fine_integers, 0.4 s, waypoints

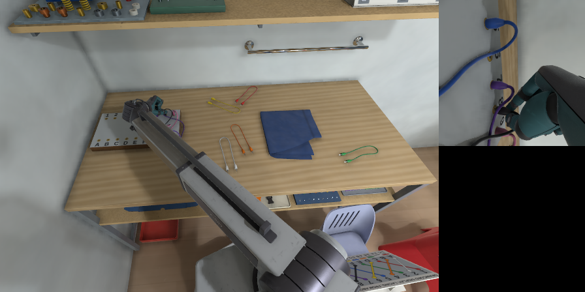R 795 376 888, 26 -65 -72, 94 35 2, 0, tips 10 45 120, 16 58 122, 7 37 76, -8 29 64, -17 31 56. Base. Head -5 53. Camera 26 165 1606, 60 -5 -80, -8 -100 0
79493,37578,88781,14033,20038,-5439,0,1003,4537,12041,1631,5826,12151,655,3665,7572,-764,2886,6448,-1651,3101,5647,0,0,0,-808,9291

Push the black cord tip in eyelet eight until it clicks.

79325,37493,88826,14090,20116,-5441,0,1775,6525,10984,2031,3575,11250,672,3539,7435,-828,2903,6474,-1656,3118,5778,6,-14,2,-814,9291
